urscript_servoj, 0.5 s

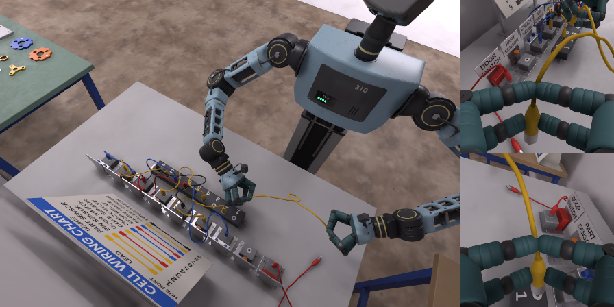R joints 16 46 -33 101 103 -47 1, 482 -95 136, 28 87 -42, 93 -13 35, 0, tips 19 -5 107, 19 7 108, -19 13 108, -19 -11 107. L joints 26 77 -51 122 110 -22 35, 452 149 183, 43 -76 -48, -89 -45 -8, 0, tips 19 5 107, 19 -7 109, -19 -17 107, -19 7 108. Torso joints 770. Base. Camera 806 -30 930, -49 -24 -84, -52 85 6
servoj([0.2730, 0.8074, -0.5714, 1.7711, 1.7966, -0.8121, 0.0235]) # right
rq_move(255) # right
set_thumb([0.019, -0.005, 0.107]) # right
set_index([0.019, 0.007, 0.108]) # right
set_middle([-0.019, 0.013, 0.108]) # right
set_ring([-0.019, -0.011, 0.107]) # right
servoj([0.4596, 1.3430, -0.8926, 2.1302, 1.9171, -0.3869, 0.6168]) # left
rq_move(255) # left
set_thumb([0.019, 0.005, 0.107]) # left
set_index([0.019, -0.007, 0.109]) # left
set_middle([-0.019, -0.017, 0.107]) # left
set_ring([-0.019, 0.007, 0.108]) # left
set_torso([0.770])
set_base([0.000, 0.000, 0.0000])

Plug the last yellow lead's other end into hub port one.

servoj([-0.0825, 0.7730, -0.4742, 1.8992, 1.8802, -0.2394, 0.1538]) # right
rq_move(254) # right
set_thumb([0.019, 0.004, 0.101]) # right
set_index([0.019, -0.007, 0.096]) # right
set_middle([-0.019, -0.003, 0.096]) # right
set_ring([-0.019, 0.003, 0.096]) # right
servoj([0.1668, 1.2994, -0.8277, 2.2632, 2.2784, 0.3376, 0.3071]) # left
set_thumb([0.019, -0.004, 0.100]) # left
set_index([0.019, 0.007, 0.096]) # left
set_middle([-0.019, -0.002, 0.098]) # left
set_ring([-0.019, -0.008, 0.096]) # left
